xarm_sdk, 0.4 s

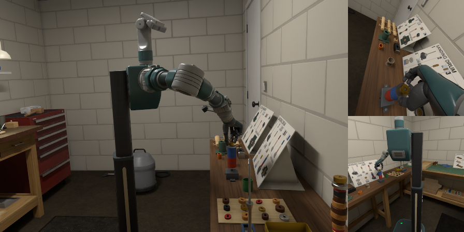R 417 -208 182, 0 1 -100, 79 62 0, 39, tips 15 19 124, 24 74 126, 6 74 126, -10 40 66, -21 40 59. Base. Camera -111 -1448 515, 20 97 -14, 98 -21 -5
arm.set_servo_cartesian([417.0, -208.1, 181.9, 179.8, -0.4, 128.3])
arm.set_gripper_position(349)
arm.move_thumb(15.2, 19.5, 124.3)
arm.move_index(23.6, 73.6, 125.5)
arm.move_middle(6.1, 74.1, 125.5)
arm.move_ring(-10.0, 40.0, 65.7)
arm.move_little(-21.2, 39.6, 59.3)
base.move(0.0, 0.0, 0.0)

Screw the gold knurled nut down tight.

arm.set_servo_cartesian([419.2, -211.5, 181.1, 179.8, 0.1, 155.7])
arm.move_thumb(15.1, 19.6, 124.3)
arm.move_middle(6.1, 74.7, 125.4)
arm.move_ring(-10.0, 40.3, 65.9)
arm.move_little(-20.9, 39.5, 59.3)
